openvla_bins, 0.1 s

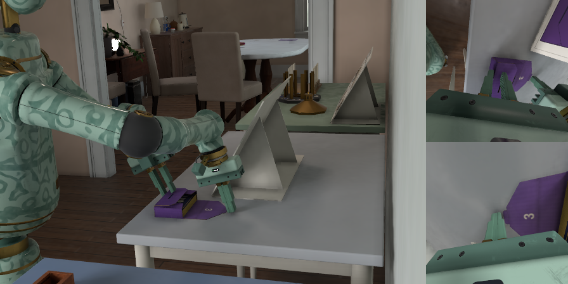R 45 162 1399, 30 94 18, -92 24 32, 0. L -120 125 1474, 45 89 11, 86 -39 -34, 17. Base. Camera 530, -5 -97 -26

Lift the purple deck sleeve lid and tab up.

126 128 128 128 128 128 0 128 128 128 128 128 128 37 128 128 128
